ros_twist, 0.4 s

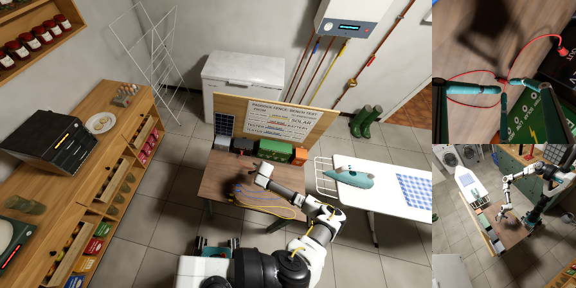R 622 -281 842, 43 -9 -90, 88 -20 44, 26, tips 0 -13 167, 19 11 200, -20 11 200. Base. Camera 48 -5 2001, 56 4 -83, 6 -100 0

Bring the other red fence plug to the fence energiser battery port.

twist: {linear: {x: 0.000, y: 0.001, z: -0.044}, angular: {x: 0.00, y: 0.00, z: -0.02}}
gripper: {position: 0.026}
thumb: {thumb_x: 0.000, thumb_y: 0.000, thumb_z: 0.000}
index: {index_x: 0.000, index_y: 0.000, index_z: 0.000}
middle: {middle_x: 0.000, middle_y: 0.000, middle_z: 0.000}
cmd_vel: {linear: {x: 0.000, y: 0.000}, angular: {z: 0.000}}
